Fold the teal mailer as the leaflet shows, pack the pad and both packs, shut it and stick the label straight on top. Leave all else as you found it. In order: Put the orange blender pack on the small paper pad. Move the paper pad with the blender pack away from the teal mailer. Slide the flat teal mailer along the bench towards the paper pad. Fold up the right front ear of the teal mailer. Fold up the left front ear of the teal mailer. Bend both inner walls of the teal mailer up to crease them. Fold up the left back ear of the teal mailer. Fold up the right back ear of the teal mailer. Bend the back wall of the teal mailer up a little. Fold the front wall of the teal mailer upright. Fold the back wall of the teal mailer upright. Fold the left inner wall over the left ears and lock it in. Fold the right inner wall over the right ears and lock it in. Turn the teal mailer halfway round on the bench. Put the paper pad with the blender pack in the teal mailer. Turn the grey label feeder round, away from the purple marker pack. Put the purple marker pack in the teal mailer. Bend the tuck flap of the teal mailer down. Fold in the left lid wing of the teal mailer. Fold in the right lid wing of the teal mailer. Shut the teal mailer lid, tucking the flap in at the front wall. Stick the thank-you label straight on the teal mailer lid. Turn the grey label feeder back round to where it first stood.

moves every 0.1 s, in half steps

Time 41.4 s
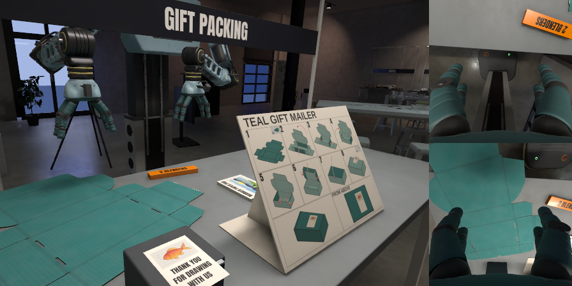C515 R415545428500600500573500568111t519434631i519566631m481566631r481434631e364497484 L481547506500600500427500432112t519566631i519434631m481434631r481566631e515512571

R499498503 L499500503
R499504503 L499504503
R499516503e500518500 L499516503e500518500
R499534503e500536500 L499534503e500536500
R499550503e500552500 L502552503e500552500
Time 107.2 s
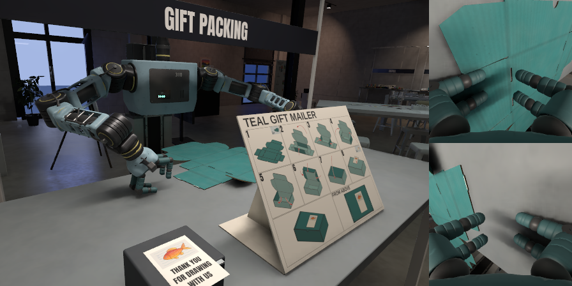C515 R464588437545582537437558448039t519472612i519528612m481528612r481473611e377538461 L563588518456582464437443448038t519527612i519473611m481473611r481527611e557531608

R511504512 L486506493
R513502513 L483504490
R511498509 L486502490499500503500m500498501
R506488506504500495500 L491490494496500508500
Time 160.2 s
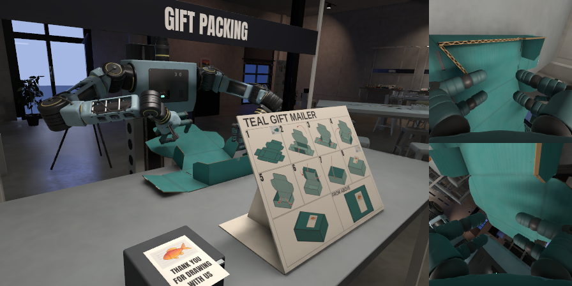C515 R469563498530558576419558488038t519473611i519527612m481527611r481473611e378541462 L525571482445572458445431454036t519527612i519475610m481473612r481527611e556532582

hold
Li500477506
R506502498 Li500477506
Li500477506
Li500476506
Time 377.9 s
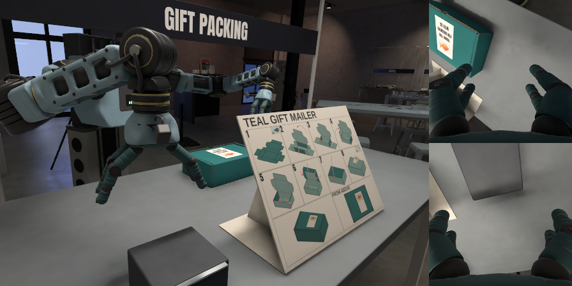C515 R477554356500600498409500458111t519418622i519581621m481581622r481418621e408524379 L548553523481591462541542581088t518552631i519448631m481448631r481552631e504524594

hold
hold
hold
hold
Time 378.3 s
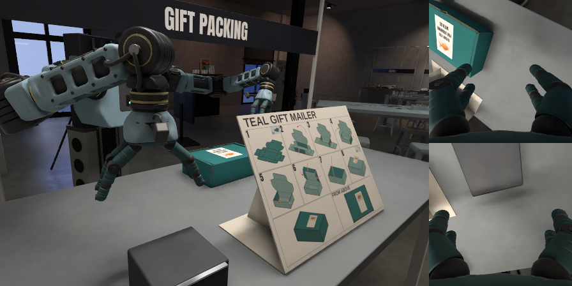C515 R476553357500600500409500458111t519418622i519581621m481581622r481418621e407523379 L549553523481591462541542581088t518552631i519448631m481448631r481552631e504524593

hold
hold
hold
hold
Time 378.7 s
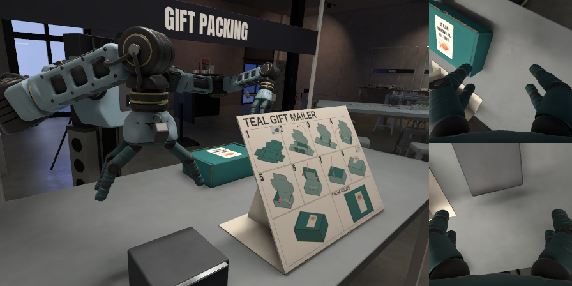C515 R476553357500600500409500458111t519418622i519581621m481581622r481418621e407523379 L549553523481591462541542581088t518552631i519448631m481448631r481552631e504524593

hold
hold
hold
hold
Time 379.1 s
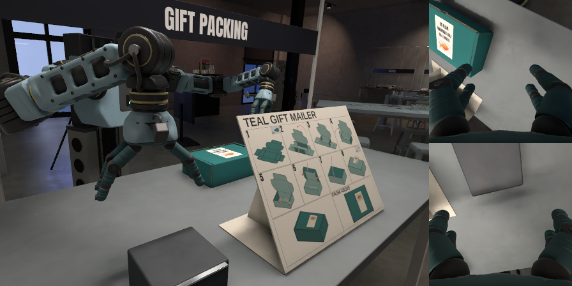C515 R476553357500600500409500458111t519418622i519581621m481581622r481418621e407523379 L549553523481591462541542581088t518552631i519448631m481448631r481552631e504524593

done
